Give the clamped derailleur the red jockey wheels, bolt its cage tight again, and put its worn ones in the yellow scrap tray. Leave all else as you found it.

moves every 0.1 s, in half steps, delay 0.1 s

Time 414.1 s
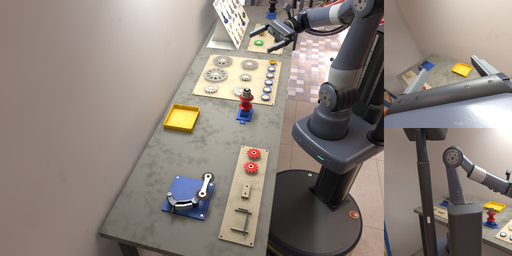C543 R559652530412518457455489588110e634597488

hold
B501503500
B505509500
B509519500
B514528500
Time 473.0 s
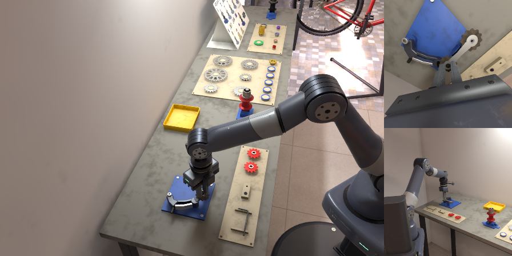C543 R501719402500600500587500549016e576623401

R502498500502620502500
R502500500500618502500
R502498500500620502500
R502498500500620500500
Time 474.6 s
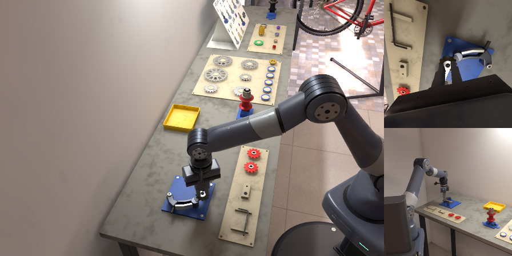C543 R501719402500600500400500504016e576623401

R502498500500622502500
R502498500502622500500
R502498500502620500500
R500498500500620502500
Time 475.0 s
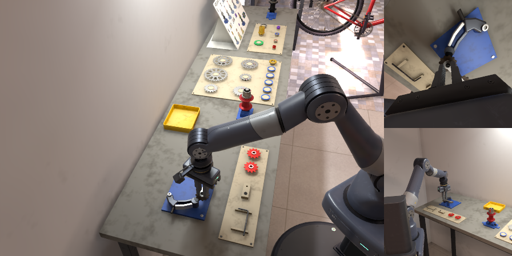C543 R501719402500600500441500581016e576623401

R502498500500612502484
R502500500500570500500
R502500500
hold
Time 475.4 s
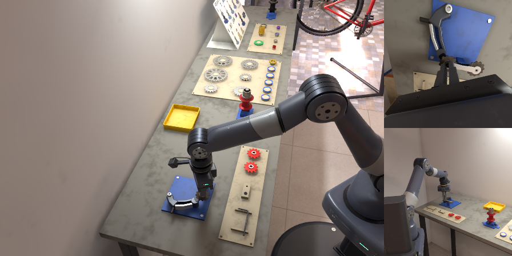C543 R501718402500600500480500598007e576623401

hold
hold
R502500500500450500500
R502500500500402500500
R502500500500382500500
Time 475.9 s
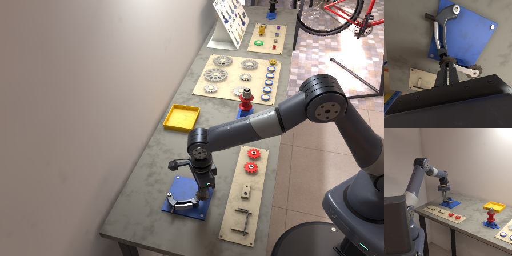C543 R501718402500600500446500584007e576623401

R502500500500382500500
R502500500500380500500
R502500500500380498500
R502500500500380498500
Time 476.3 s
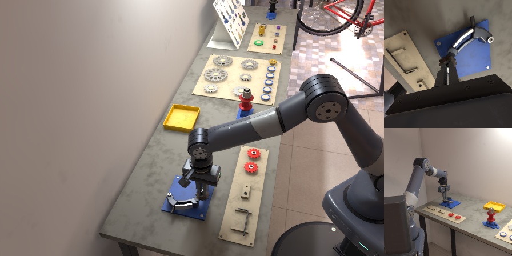C543 R501718402500600501400500501007e576623401

R502500500498380498500
R502500500498378498500
R502500500498380498500
R502500500500378498500
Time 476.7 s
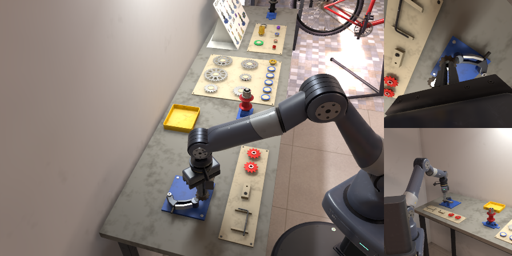C543 R501718402500600500437500422007e576623401

R502500500500380500500
R502500500500380500500
R502500500500382498500
R502500500500378498500
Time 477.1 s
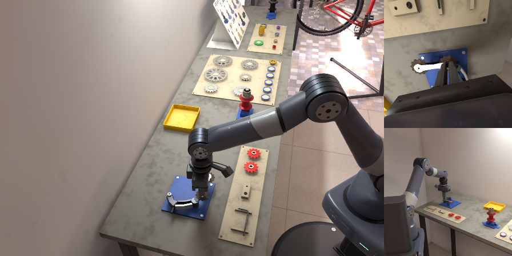C543 R501718402500600500510500401007e576623401

R502500500500378498500
R502500500500380498500
R502500500500380498500
R502500500498380500500
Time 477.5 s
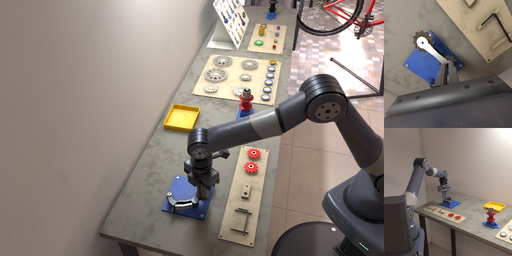C543 R501718402500600500584500446007e576623400

R502500500498380500500
R502500500500382500500
R502500500500380498500
R502500500500380498500
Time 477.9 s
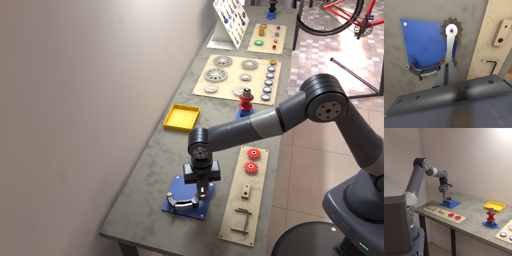C543 R501718402500600500595500531007e576623401

R502500500500378498500
R502500500498380500500
R502500500498388500510
R502500500500430500509
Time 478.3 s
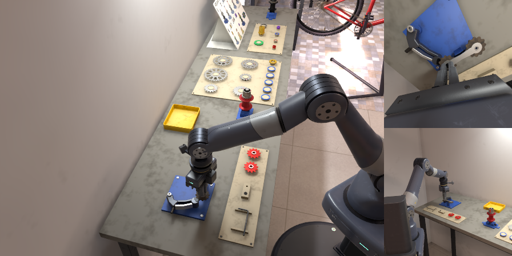C543 R501718402500600500536500593007e576622401

R502500500500474500500
hold
R500498502500508500500
R500498500500550500500
